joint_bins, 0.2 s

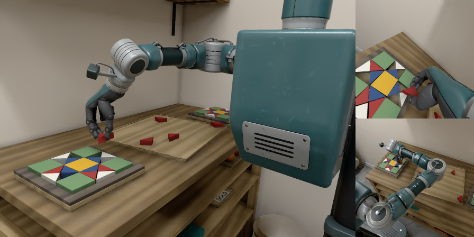R joints 93 16 -92 105 62 -83 81, 499 108 95, -10 -3 -99, 98 19 -10, 19, tips 15 28 124, 24 62 126, 6 63 126, -10 42 60, -22 40 55. Torso joints 631. Base. Camera -108 495 330, 64 -73 -26, -74 -67 5

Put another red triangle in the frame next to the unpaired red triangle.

126 95 127 110 127 119 145 12 128 128 128 128 128 128 128 128 128 128 128 128 128 128 128 129 128 128 128
